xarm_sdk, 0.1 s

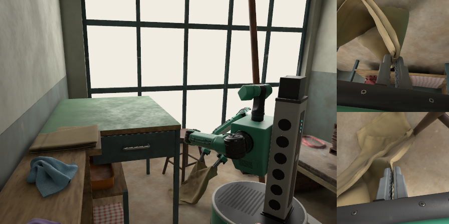R 583 -239 306, 25 32 -91, 63 -77 -10, 4. L 392 -141 350, 51 28 -81, -55 83 -5, 8. Base. Camera -439 1444 1225, 61 -75 -25, -77 -64 1
right.set_servo_cartesian([583.1, -239.3, 306.4, -173.8, -23.5, 36.7])
right.set_gripper_position(31)
left.set_servo_cartesian([392.3, -141.4, 350.4, -176.2, 35.6, -144.4])
left.set_gripper_position(65)
base.move(0.0, 0.0, 0.0)

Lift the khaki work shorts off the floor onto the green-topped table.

right.set_servo_cartesian([583.0, -239.0, 308.3, -173.7, -23.6, 36.4])
right.set_gripper_position(43)
left.set_servo_cartesian([391.4, -142.2, 353.1, -176.2, 35.7, -144.5])
left.set_gripper_position(34)
base.move(0.1, 0.0, 0.0)
